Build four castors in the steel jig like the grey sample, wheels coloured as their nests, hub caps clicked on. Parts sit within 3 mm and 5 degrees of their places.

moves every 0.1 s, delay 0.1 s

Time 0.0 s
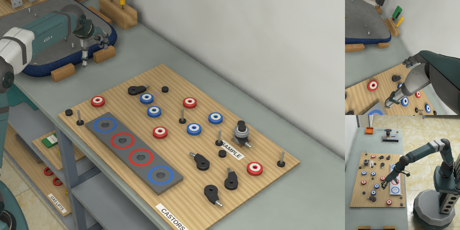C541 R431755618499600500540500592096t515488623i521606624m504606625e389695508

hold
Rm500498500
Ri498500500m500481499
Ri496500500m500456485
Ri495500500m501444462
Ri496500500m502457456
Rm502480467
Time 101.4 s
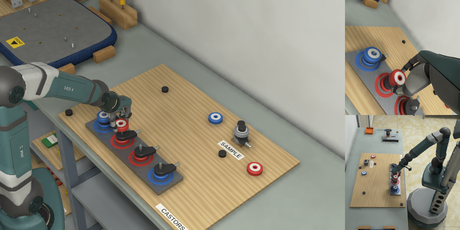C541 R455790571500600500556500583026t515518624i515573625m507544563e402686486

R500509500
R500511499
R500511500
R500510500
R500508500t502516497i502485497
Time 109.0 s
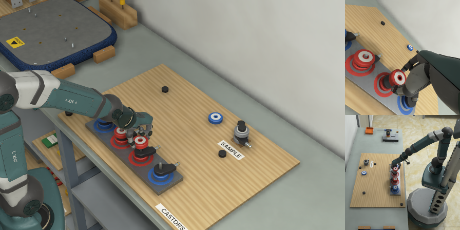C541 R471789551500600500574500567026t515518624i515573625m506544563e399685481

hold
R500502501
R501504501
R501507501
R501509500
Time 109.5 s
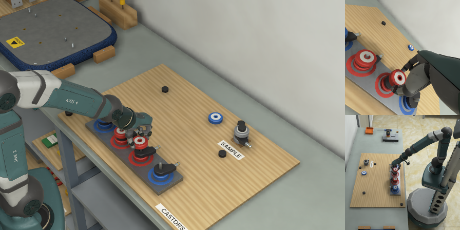C541 R471790552500600500574500567026t515518624i515573625m506544563e400685481

R500511500
R500511500
R500510500
R500508500t501515498i501485497
R500505500t500505499i500495499
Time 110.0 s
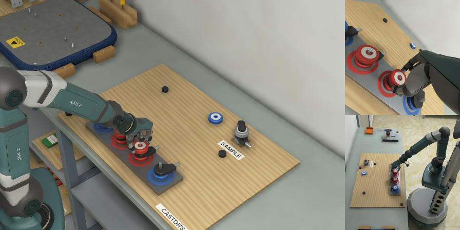C541 R472796552500600500574500567026t515518624i515573625m506544563e403686484

R500503500t500499500i500501500
Rt500497500i501503500
Rt500495500i501505500
Rt500492500i500509500m500499505
Rt501495500m500500506
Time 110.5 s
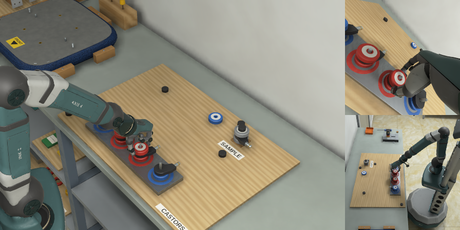C541 R472797552500600500574500567035t515512624i515579625m506544564e404686485

Ri500505500m500500506
R500499500t500499500i500502500m500500506
R500491500m500499505
R502482501
R509477506m500500502
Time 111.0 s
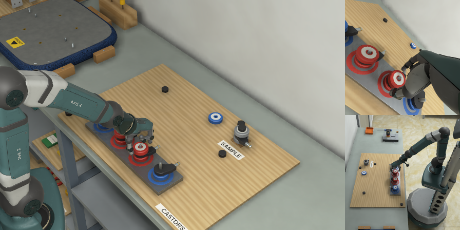C541 R472795552500600500574500567040t515509624i515584625m506543573e403686484

R517478513
R529488523
R539499530
R544508534500501500500
R544511534
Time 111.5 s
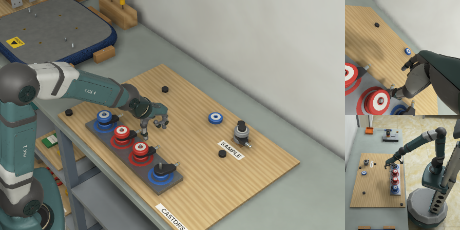C541 R485788563500600499574501567040t515509624i515584625m506543574e409687490

R544511534
R545512534
R545512534501501499500
R545512534
R544512534
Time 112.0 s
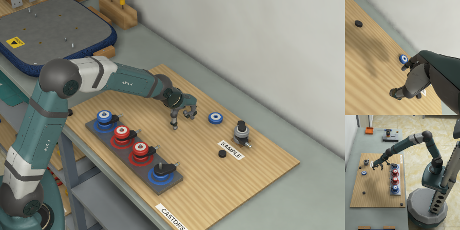C541 R510795582500600500575501566040t515509624i515584625m506543574e433699510

R544513534
R544512534
R541511532
R532510524501501499500
R522508516
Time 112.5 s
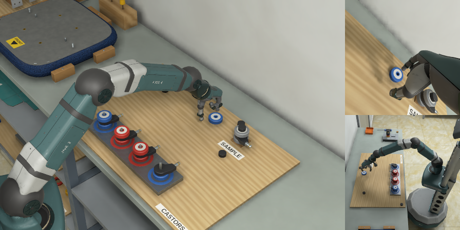C541 R529801598500600499575501566040t515509624i515584625m506543574e447714521

R512504508
R504501503
hold
hold
R500505500500500500500
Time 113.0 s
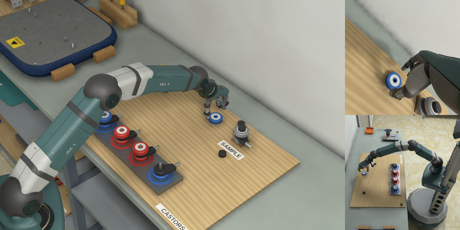C541 R533802601500600500576500565040t515509624i515584625m506543574e451721525

R500511500
R500514500
R500512500t500505500i500495500
R500509500
R500506500i500495500
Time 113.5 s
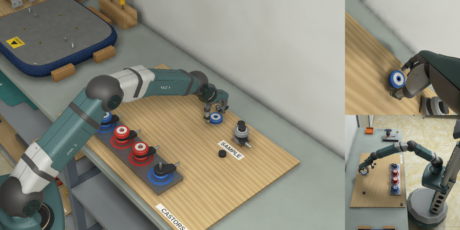C541 R534808601500600500576500565036t515512624i515581625m506543574e452723526

Rt500504500i500495500
R500501499i500495500
Rt500504500i500495500
Rt501504500i500495500
Rt501500500i500499500
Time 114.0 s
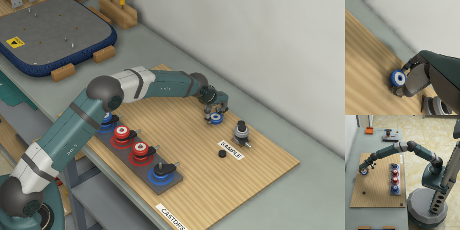C541 R534809601500600500576500565029t515516624i515575625m506543574e452723526

R499498499t501506499i501493499m500500499
R496493494t501514498i502486497m500500497
R490488485500501500500t501520496i502481495
R482485473m500500497
R475486464500502500500t501520496i502481495m500500497
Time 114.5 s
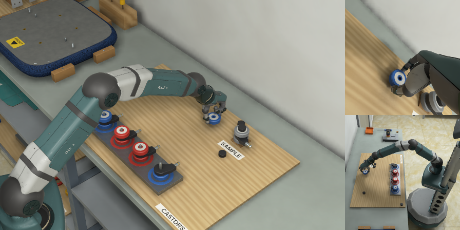C541 R531805597500600500576500565026t515517624i516573625m506544571e450719524

R471486458500503500500i502481496m500500497
R470485456m500500497
R470485455499503501500m500500497
R470485455499503501500
R470486456499504501500m500500497
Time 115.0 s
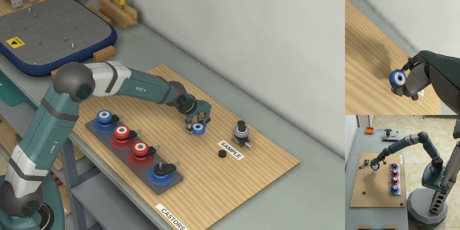C541 R516798575501600501579499561026t515518624i515573625m506544567e437701510

R470485455499504501500
R470485455500504501500
R471485455499504500500m500501498
R471486455499504500500
R471486456499505501500
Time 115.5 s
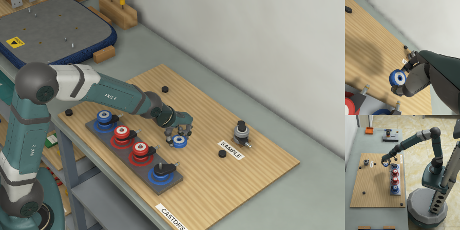C541 R500791552501600501583499555026t515518624i515573625m506544564e419689494

R472489457500506501500
R475494461499505501500
R482503472499504501500
R490507483
R497506492
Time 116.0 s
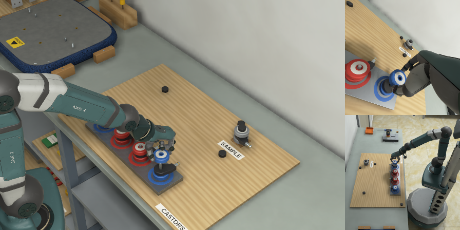C541 R488789533500600500588500548027t515518624i515573625m506545563e401685481

hold
hold
hold
hold
R501502499
R501505499
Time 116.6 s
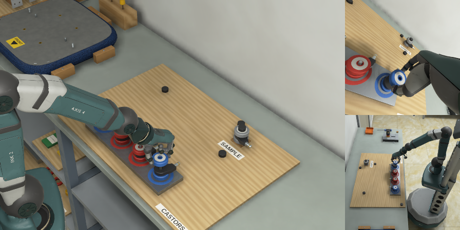C541 R487789533500600500588500548027t515518624i515573625m506545563e401685481

R501508500
R500509500
R500510500
R500511500
R500510500
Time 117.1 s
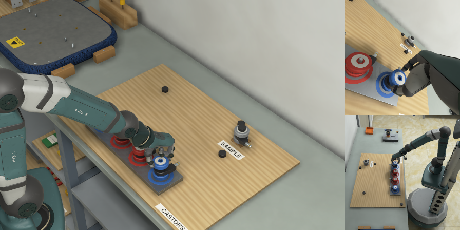C541 R488793533500600500588500548027t515518624i515573625m506545563e404686483

R500508500t500515498i502485497
R500505499t500505499i501495499
R500503499t500499500i500501500
R500501500t500497500i499503500
Rt500495500i499505500
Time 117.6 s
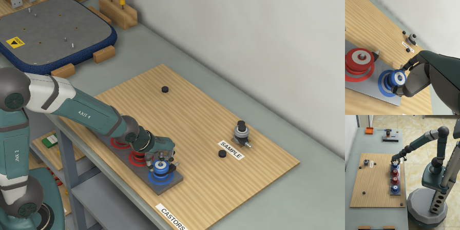C541 R488797532500600500588500548028t515516624i516574625m506545563e406686484

Rt500492500i500509500m500499505
Rt500495500m500498507
Rt500498500i500505500m500499509
R500498500i500501500
R500491500m500501504
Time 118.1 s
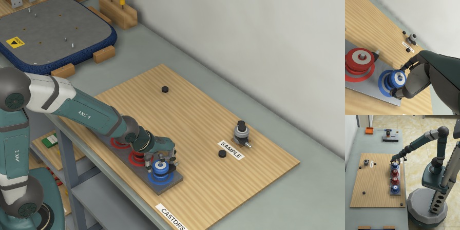C541 R488797533500600500588500548039t515509624i515583625m506543569e406686484

R502483500t500510500i500492500m500501503
R507478503t500504500i500497500m500500502
R514479507t500501500i500499500
R526488514t500503500i500495500
R536499518i500495500
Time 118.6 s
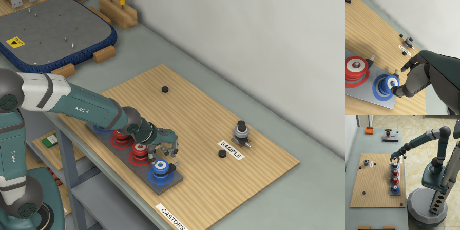C541 R491789534500600500588500548032t515515624i515580625m506543574e404686483

R542509521
R543514522t500504500i500496500
R543517522501501499500t500501500i500499500
R543517522t501507499i501492499m500500499
R543517522t500499500i500499500m500501500
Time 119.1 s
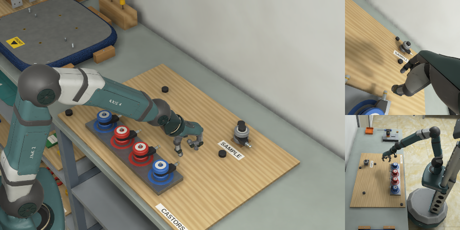C541 R513794546499600500588501547025t515519624i515574625m506543574e428692496

R543517521t501507499i501492499m500500499
R541517521t500500501i499502500m500500501
R536515518
R527511514
R518506509
